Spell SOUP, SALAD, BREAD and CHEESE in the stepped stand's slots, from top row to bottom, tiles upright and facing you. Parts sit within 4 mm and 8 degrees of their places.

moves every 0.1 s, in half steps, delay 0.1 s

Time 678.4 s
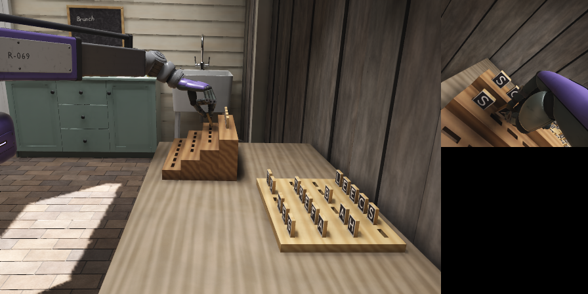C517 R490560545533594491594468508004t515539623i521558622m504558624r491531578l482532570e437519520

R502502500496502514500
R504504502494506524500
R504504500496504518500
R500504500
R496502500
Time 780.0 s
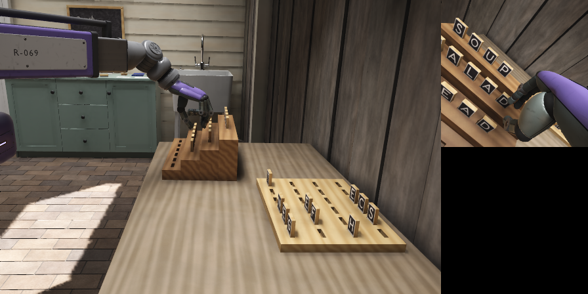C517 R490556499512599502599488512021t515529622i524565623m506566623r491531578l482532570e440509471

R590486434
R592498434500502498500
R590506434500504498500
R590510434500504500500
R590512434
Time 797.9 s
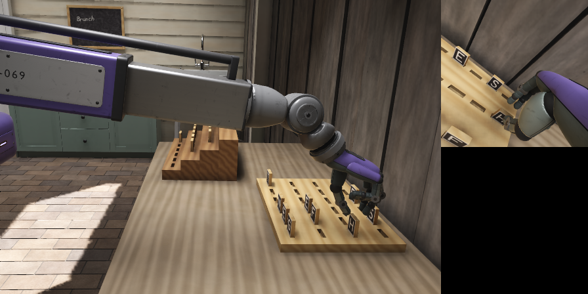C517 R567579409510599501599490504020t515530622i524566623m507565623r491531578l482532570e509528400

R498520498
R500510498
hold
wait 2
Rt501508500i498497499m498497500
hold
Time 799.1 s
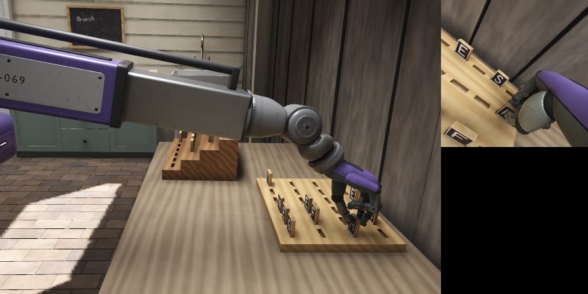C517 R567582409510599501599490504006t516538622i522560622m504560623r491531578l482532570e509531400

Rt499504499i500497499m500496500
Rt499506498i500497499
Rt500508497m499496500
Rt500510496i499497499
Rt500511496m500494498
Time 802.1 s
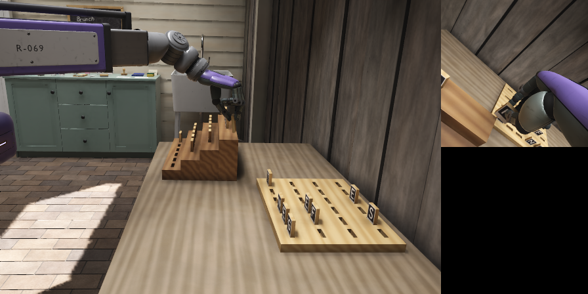C517 R505549490525597494597475506003t516540622i521560622m503557624r491531578l482532570e447507470

R434494584498498496500
R434494582498498496500
R434494584498500496500
R434496584498500496500
R436500584498498496500
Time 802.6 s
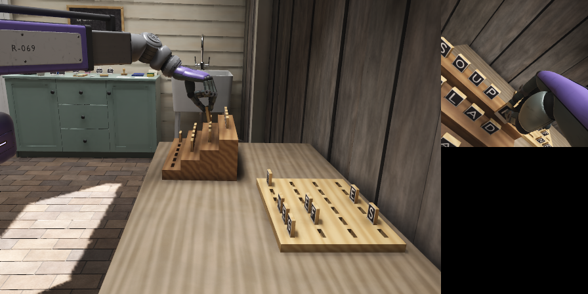C517 R485548516531595491595470507003t516540622i521560622m503557624r491531578l482532570e432508492

R436506584
R436516582500500498500
R438528580
R446546572
R454564560
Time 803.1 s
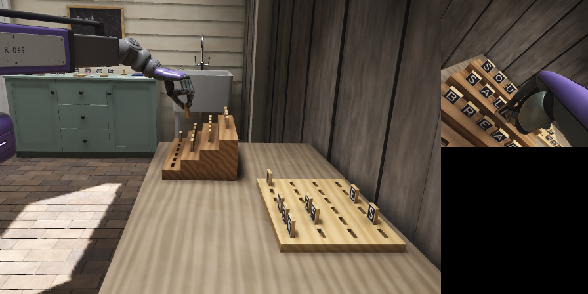C517 R468554538533594490594468508003t516540622i521560622m503557624r491531578l482532570e418514513

R468580540
R482584520
R494568506
R498548500
R500522498
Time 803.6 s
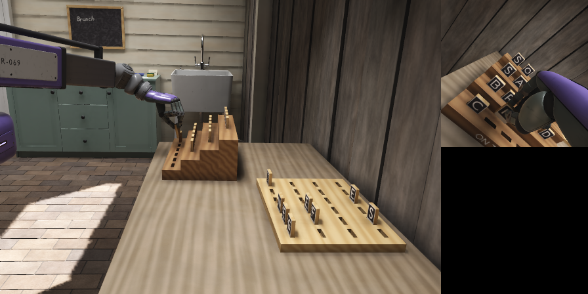C517 R464573544533594490594468508003t516540622i521560622m503557624r491531578l482532570e414530519

hold
hold
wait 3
R502498498
hold
hold
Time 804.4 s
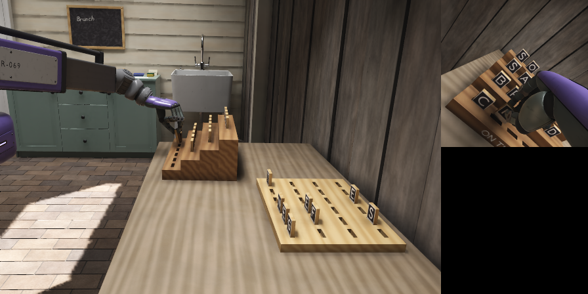C517 R464574544533594491594468508003t516540622i521560622m503557624r491531578l482532570e415531519

hold
R498500498496492498500
R498502498494484496500
R498504498494482496500
R498504498494484498500
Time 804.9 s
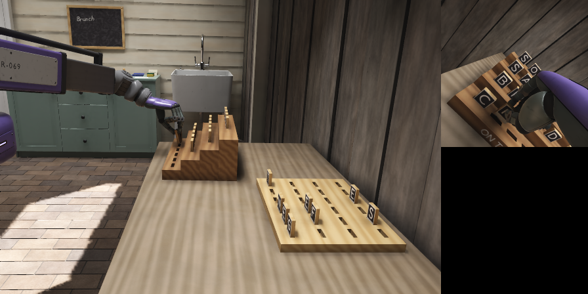C517 R464575544536593490592467519003t516540622i521560622m503557624r491531578l482532570e414532516

R500504498
R500504498
R500504498500500500500
R500504498
R498504500
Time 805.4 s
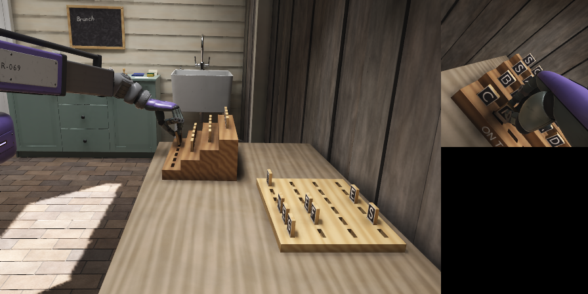C517 R464577544536593490592467522003t516540622i521560622m503557624r491531578l482532570e414534515

R496502502
R494500502
R496498502500500502500
R506500498506500514500
R516504492512502526500
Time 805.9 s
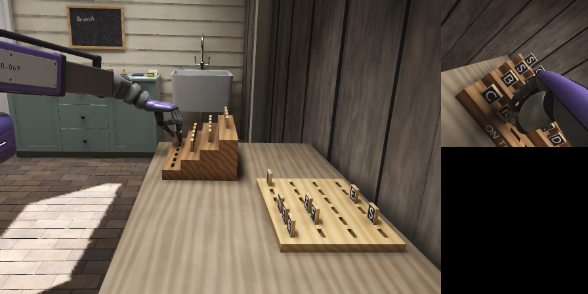C517 R463577545532594491593470521003t516540622i521560622m503556624r491531578l482532570e415533516

R520508488516502530500
R518510488516502528500
R512506492510500516500
R504502496504500506500
hold
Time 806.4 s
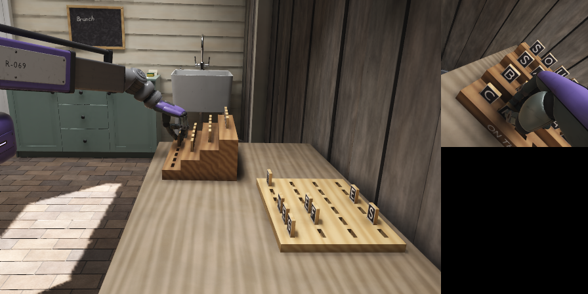C517 R466580543514599501597486518003t516540622i521560622m503557624r491531578l482532570e424529511

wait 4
R500500498
hold
hold
Rt498493499i500503500m500504500
Ri499503500
Rt499493499i499503500
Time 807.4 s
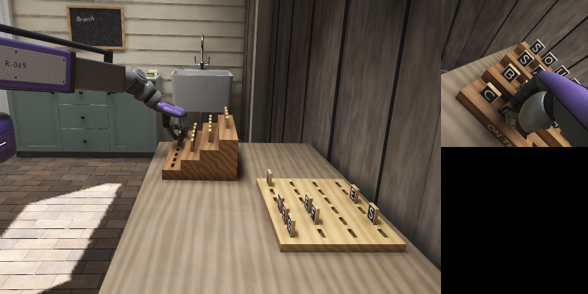C517 R466580543514599501597486518010t515536621i520562622m503559624r491531578l482532570e424530511

Rt498491500i500504501m500504500
Rt498495501i501499500
Rt498498501i501497500m501504500
hold
Rt500501500i500497500m501501499
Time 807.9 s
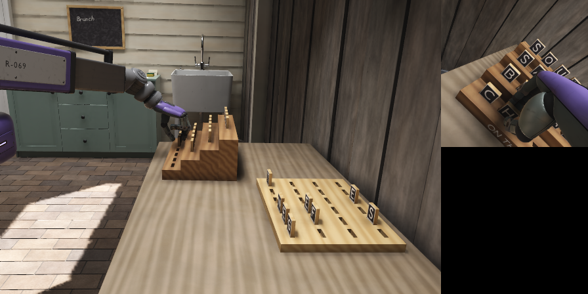C517 R466580543514599501597486518019t512529622i521562622m504565624r491531578l482532570e424530511

Rt500501500i500499500
Ri500501500m500499499
Ri500503501
Ri500501501
Ri500501500
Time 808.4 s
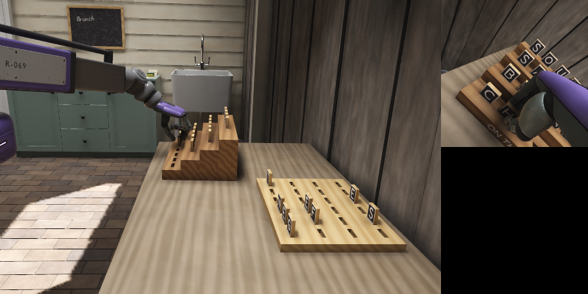C517 R466580543514599501597486518018t513530622i521563623m504564623r491531578l482532570e424530511

Ri500501500
hold
R500492498t502499500i503502500m502502500
R500476498i503502500
R500454498
R502426496t501500500
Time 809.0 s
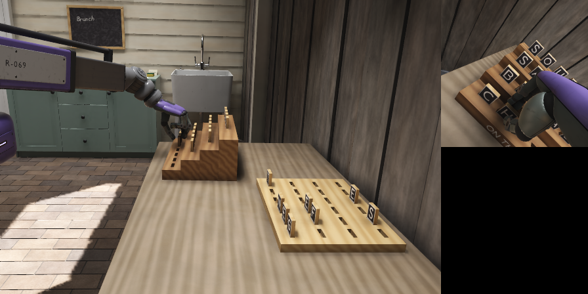C517 R466577543514599501597486518021t514530622i524565623m506566623r491531578l482532570e424525510

R508408492
R524404478
R542412464
R558432448
R572452438
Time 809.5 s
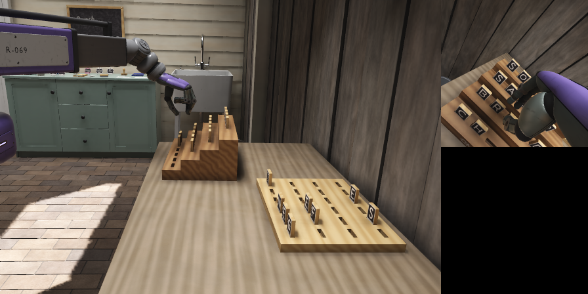C517 R473554538513599501597487518021t515530622i524565623m506566623r491531578l482532570e431506503

R578470432500502500500
R582482428500504500500
R582494428
R582500428500504498500
R582502428500504500500
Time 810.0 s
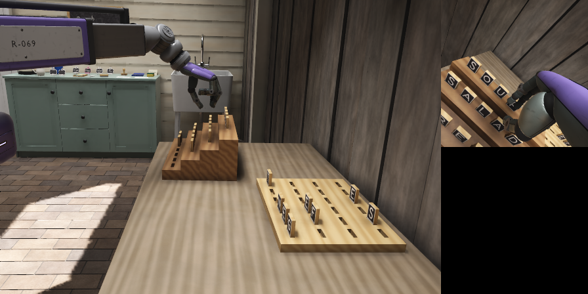C517 R494548519513599501598487516021t515530622i524565623m506566623r491531578l482532570e449503488

R584502428500504500500
R582504430500506500500
R582504428500506500500
R582502428500504500500
R582502428500504500500
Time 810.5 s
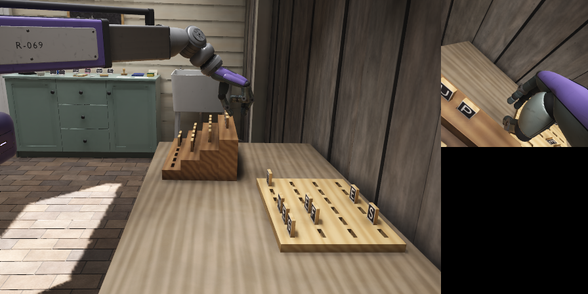C517 R517550500512599501599488512021t515530622i524565623m506566623r491531578l482532570e469503473

R582502428500506500500
R582502428500506500500
R580504430500504500500
R580504428500504500500
R582502426500504500500
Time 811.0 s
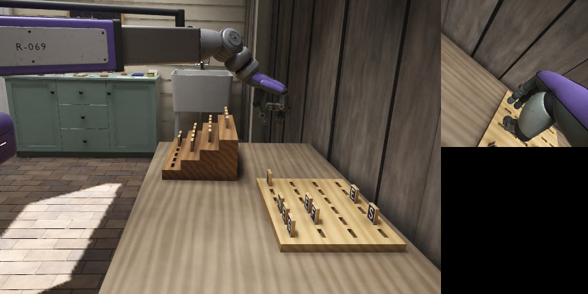C517 R540551481511599500599489508021t515530622i524565623m506566623r491531578l482532570e489504459

R582502428500504498500
R580506428500504498500
R580512430500504500500
R580518430
R576528432
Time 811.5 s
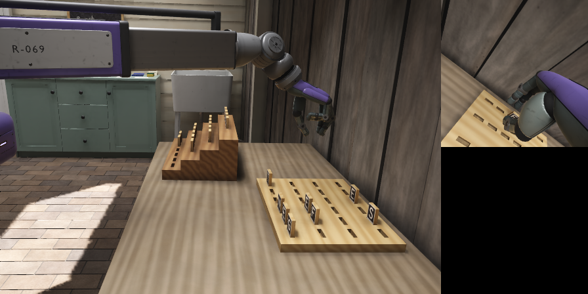C517 R563554462510599500599490505021t515530622i524565623m506566623r491531578l482532570e509507444

R570540436
R562554442
R548572454
R532572470
R514558484
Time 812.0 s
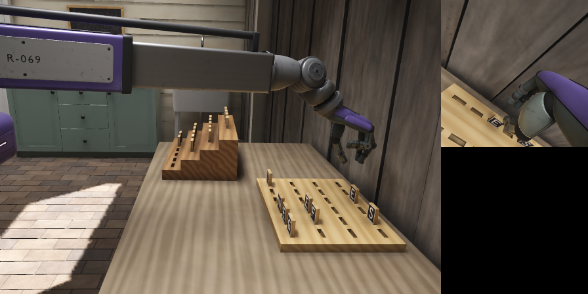C517 R579569448510599500599490505021t515530622i524565623m506566623r491531578l482532570e524521433

R502536494
R498514498
R498502498
hold
R498496498502502500500
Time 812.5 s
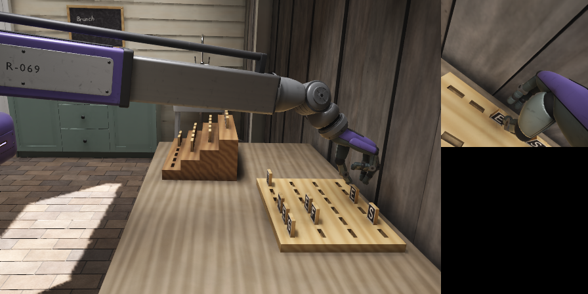C517 R581576447511599500599489504021t515530622i524565623m506566623r491531578l482532570e524526433

hold
R498496498500500500500
R498502498
R498516498
R498526498
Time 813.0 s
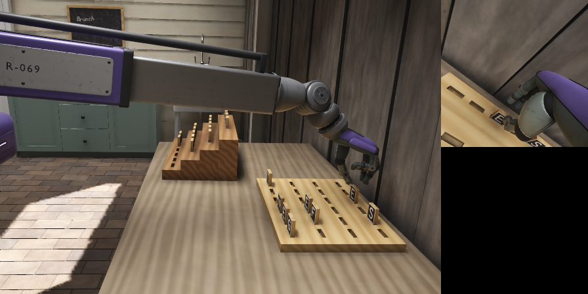C517 R581577447510599500599490504021t515530622i524565623m506566623r491531578l482532570e524528433

R498524498
R498514498
R498506498
hold
hold
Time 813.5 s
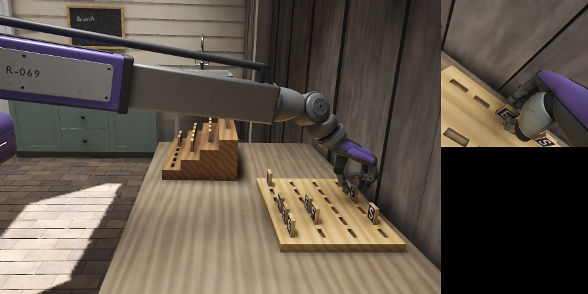C517 R581582447511599500599489504021t515530622i524565623m506566623r491531578l482532570e525531433

hold
hold
R496496498
R496494498
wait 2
Rt500503500i498497500m498497500
Rt501507501
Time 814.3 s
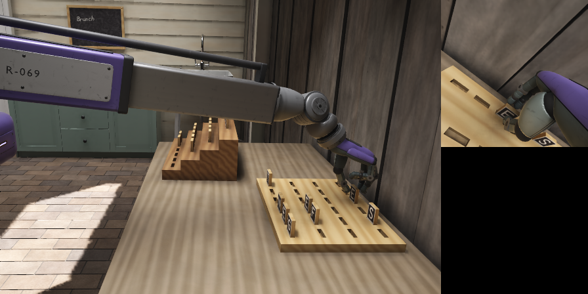C517 R581582447510599500599490504021t515530622i524565623m506566623r491531578l482532570e524531433

Rt501508500m498496500
Rt501508500i499496499m499496500
Ri499495499
Rt500502500m500496500
Rt500502499i500497499
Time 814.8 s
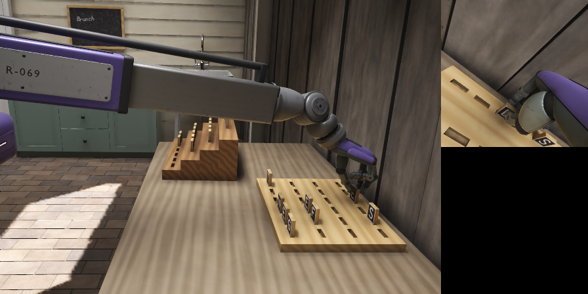C517 R581582447510599500599490504006t516539622i521560622m504560623r491531578l482532570e524531433

Rt500504499i500495499m500496500
Rt500506498i500496499
Rt500508497m501496500
Ri500495499m501495499
R498498498t499509497m501494498
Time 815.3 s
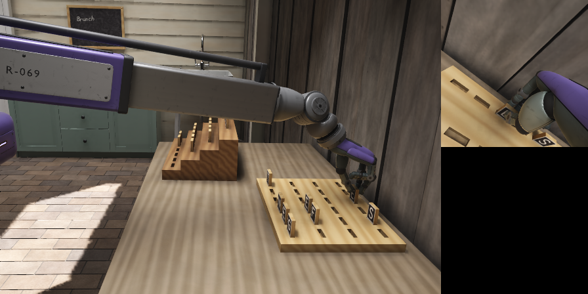C517 R581582447510599500599490504004t516539622i521558622m504558624r491531578l482532570e524531433

R498496498
R498482498
R496462498
R492436504
R482416510
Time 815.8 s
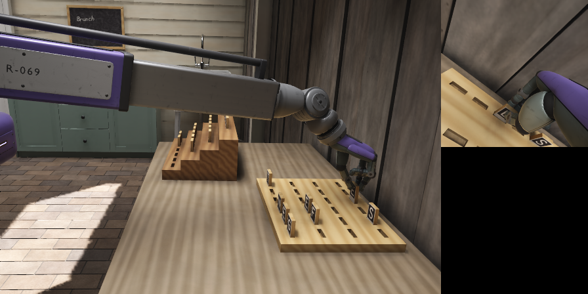C517 R580575447511599500599489504004t516538623i522557622m504557624r491531578l482532570e523525433

R464414524
R446424538
R432438548
R422452554500500498500
R416468556498500496500
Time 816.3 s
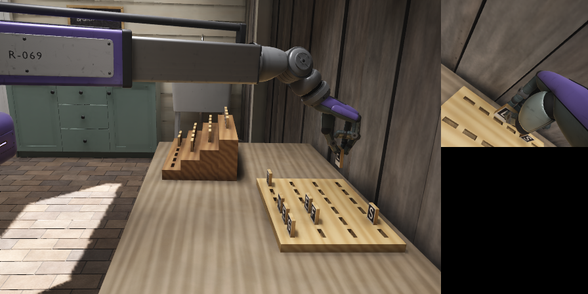C517 R567557456511599500599489504004t516538623i522557622m504557624r491531578l482532570e509509442

R414476560
R414484560498498496500
R414488558498498496500
R412490560498500496500
R414490562498500494500
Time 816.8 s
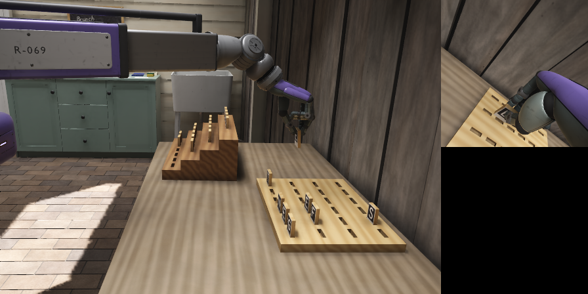C517 R544553473515599498599485505004t516538623i522557622m504557624r491531578l482532570e486507456

R412490562498498494500
R414490560498498494500
R414488560496498494500
R414490560496498494500
R414490560498500494500
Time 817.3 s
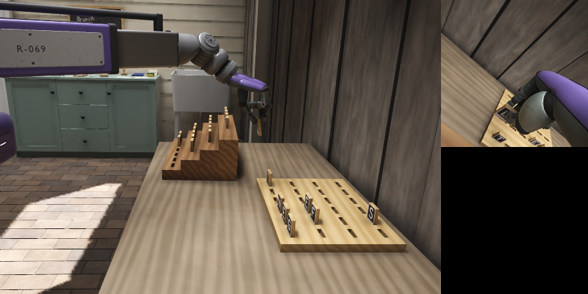C517 R521550490522597495597478506004t516538623i522557622m504557624r491531578l482532570e463507470

R414490560498500494500
R414490560496498494500
R414490562496498494500
R414492562498498494500
R414494560498498494500
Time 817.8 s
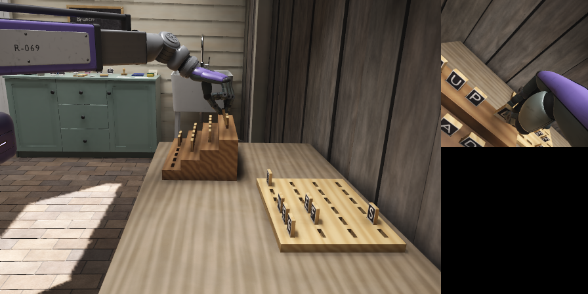C517 R498548507528596492596472508004t516538623i522557622m504557624r491531578l482532570e441507485

R414498560498500496500
R414504560498500498500
R418516558498500498500
R422528556
R428550550500498500500
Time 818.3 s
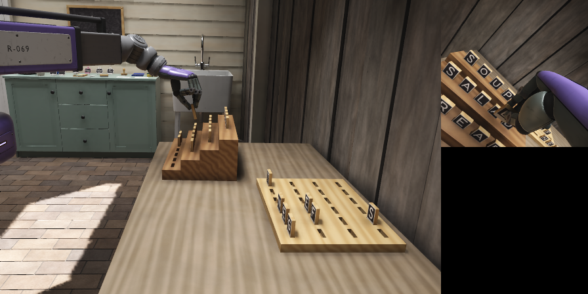C517 R475550524532594491594468509004t516538623i522557622m504557624r491531578l482532570e421511500

R442570540500498500500
R466582524
R484584510
R494568502
R498544500
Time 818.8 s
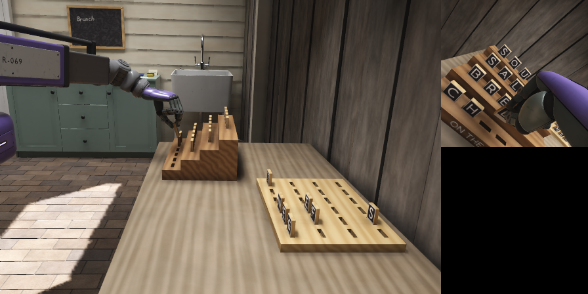C517 R464570532533594491594468509004t516538623i522557622m504557624r491531578l482532570e414528506

R500520498
hold
hold
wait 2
R502500498
hold
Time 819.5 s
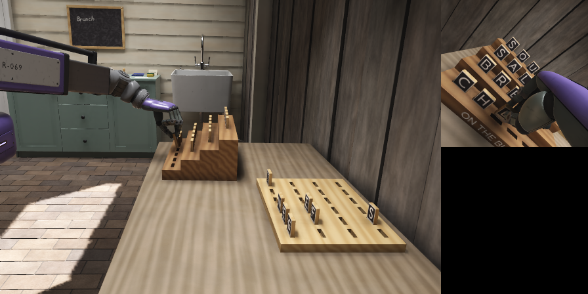C517 R464574532533594491594468509004t516538623i522557622m504557624r491531578l482532570e414531506

hold
hold
R504504500498504502500
R506508500496506506500
R504508500
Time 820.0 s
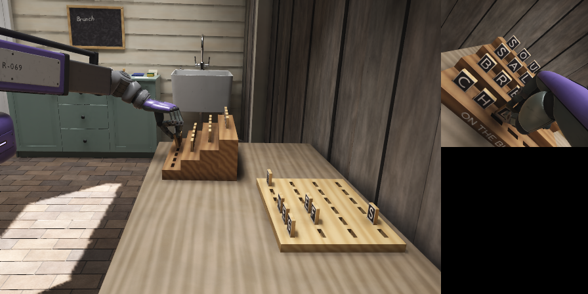C517 R464576532530595489595470507004t516538623i522557622m504557624r491531578l482532570e415531508

R500504498
R496502500500502500500
R496500502
R496500502
R496500502500500502500
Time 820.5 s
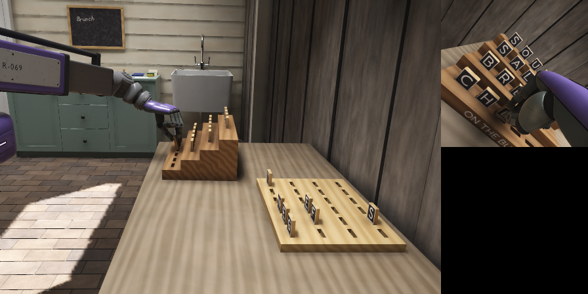C517 R464577533530595488595471506004t516538623i522557622m504557624r491531578l482532570e415532509

R504502498506500514500
R516504492512502524500
R518508488516502524500
R514510488516500520500
R508506490510500510500
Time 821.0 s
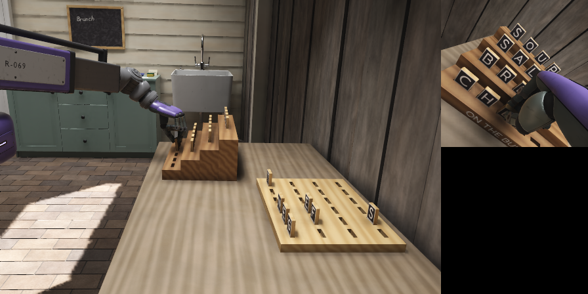C517 R466579531512599498599488504004t515538623i522557622m504557624r491531578l482532570e423528504

hold
R500500498
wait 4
R500500498
hold
hold
Rt498493500i500503501m500504500
Rt499494499i499503501
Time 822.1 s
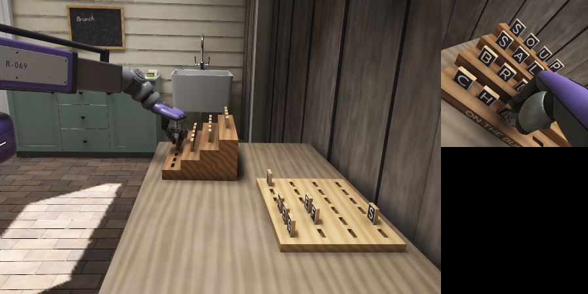C517 R466580531512599499599488503005t515537623i522558622m504558624r491531578l482532570e424529503

Rt500494499i499503501
Rt499491500i500503501m500504500
Rt498496500i500503501
Rt498499500i500503501m500503500
Rm500502499
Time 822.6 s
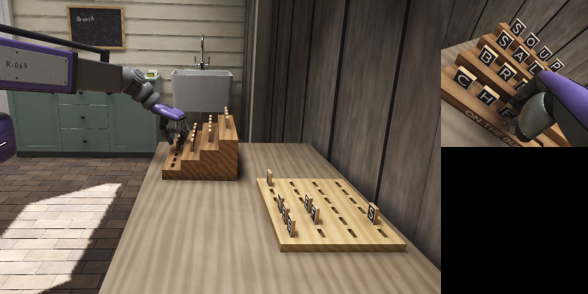C517 R466580531512599499599488503020t513528622i521563623m504563624r491531578l482532570e424529503

Rt500502500
Ri500501500m500500499
hold
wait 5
R500480498t502499500i503501500m502501500
R502460496
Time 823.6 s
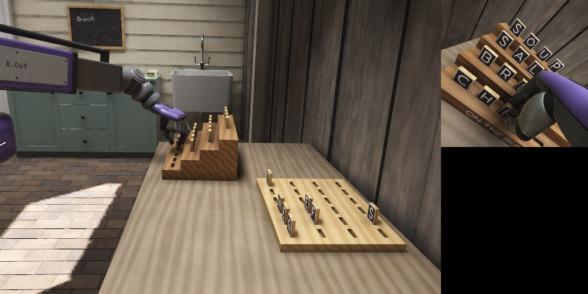C517 R466578531512599499599488503019t513530622i522565623m505564623r491531578l482532570e424527503

R508434488i502501500
R518416478
R536420456
R552434436
R562454424
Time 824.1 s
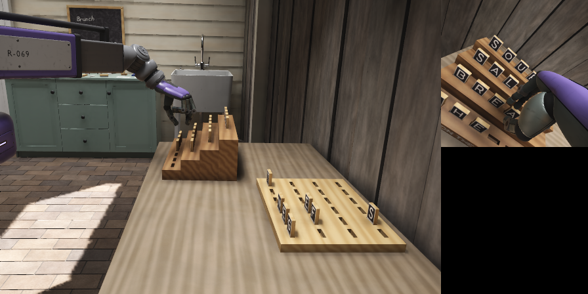C517 R475558520512599499599488503021t515529622i524565623m506565623r491531578l482532570e430512495

R568470420502500500500
R572484416
R570494416500500500500
R572500414
R572504414
